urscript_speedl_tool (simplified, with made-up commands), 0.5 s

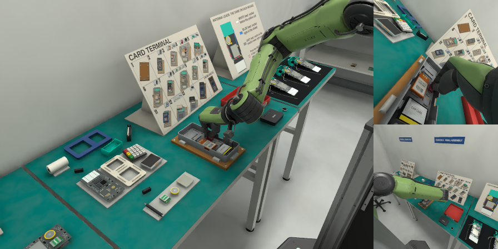R 77 586 787, 2 95 30, -78 -18 60, 0, tips 12 43 123, 17 51 126, 6 43 66, -10 41 58. Base. Camera 1443, 0 57 82, 100 0 0

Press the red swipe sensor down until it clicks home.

speedl(in_tool([0.001, 0.000, 0.001, 0.00, 0.00, 0.00]), a=5)
rq_move(253)
set_thumb([0.000, 0.000, 0.000])
set_index([0.000, 0.000, 0.000])
set_middle([0.000, 0.002, -0.006])
set_ring([0.000, 0.002, -0.002])
set_base([0.000, 0.000, 0.000])
